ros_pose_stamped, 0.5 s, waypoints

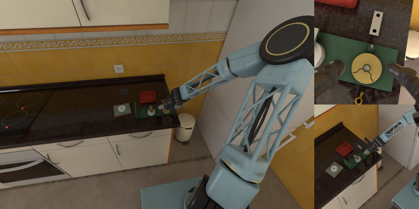R 694 0 62, 53 9 -84, 17 -99 0, 68, tips 0 -48 176, 30 125 156, 0 44 178, -30 123 157. Camera 20 190 763, 71 -12 -69, -17 -99 0
pose: {position: {x: 0.6935, y: -0.0001, z: 0.0616}, orientation: {x: -0.956, y: -0.080, z: -0.280, w: 0.022}}
gripper: {position: 0.0681}
thumb: {thumb_x: 0.0000, thumb_y: -0.0477, thumb_z: 0.1758}
index: {index_x: 0.0303, index_y: 0.1249, index_z: 0.1565}
middle: {middle_x: 0.0000, middle_y: 0.0437, middle_z: 0.1777}
ring: {ring_x: -0.0303, ring_y: 0.1235, ring_z: 0.1574}

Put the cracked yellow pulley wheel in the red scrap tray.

pose: {position: {x: 0.6952, y: -0.0006, z: 0.0355}, orientation: {x: -0.958, y: -0.080, z: -0.275, w: 0.019}}
gripper: {position: 0.0689}
thumb: {thumb_x: 0.0000, thumb_y: -0.0472, thumb_z: 0.1758}
index: {index_x: 0.0303, index_y: 0.1239, index_z: 0.1567}
middle: {middle_x: 0.0000, middle_y: 0.0452, middle_z: 0.1776}
ring: {ring_x: -0.0303, ring_y: 0.1243, ring_z: 0.1563}
